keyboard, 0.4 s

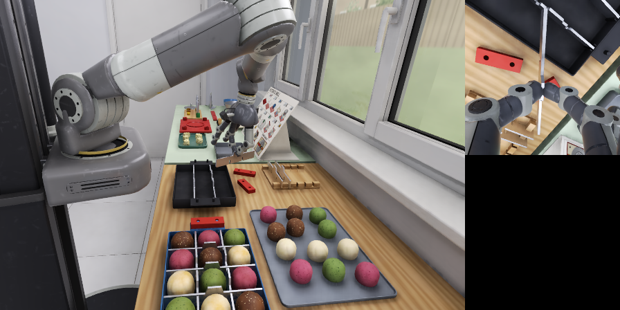R 34 341 916, -10 99 7, -65 -12 75, 0, tips 0 -11 174, 30 97 176, 0 9 177, -30 102 174. Base. Camera 462, 2 37 93, 100 -5 0

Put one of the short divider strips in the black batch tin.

> a58 f1 s8 e16
